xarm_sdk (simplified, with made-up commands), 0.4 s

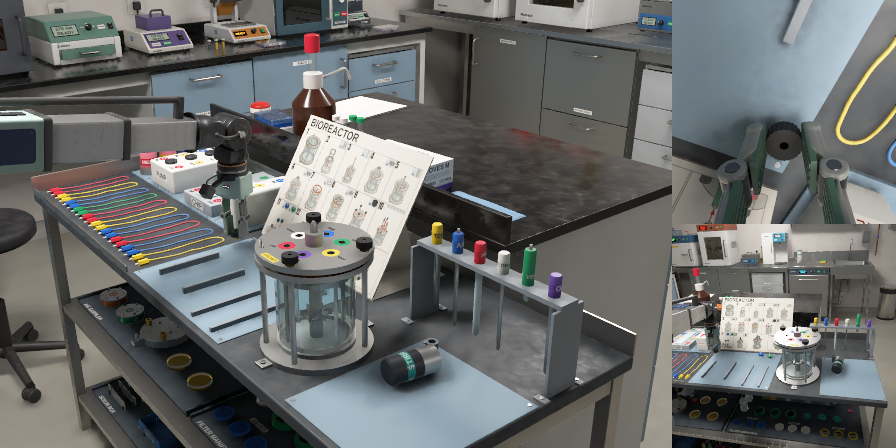R 766 84 826, -1 0 -100, -45 90 1, 26. Base. Camera -18 -1361 1501, 55 75 -38, 80 -60 -2
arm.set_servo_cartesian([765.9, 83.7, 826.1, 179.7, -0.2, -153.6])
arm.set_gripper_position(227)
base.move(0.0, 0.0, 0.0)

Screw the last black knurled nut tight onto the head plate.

arm.set_servo_cartesian([740.3, 22.9, 901.8, 179.7, -0.2, -133.4])
arm.set_gripper_position(1)
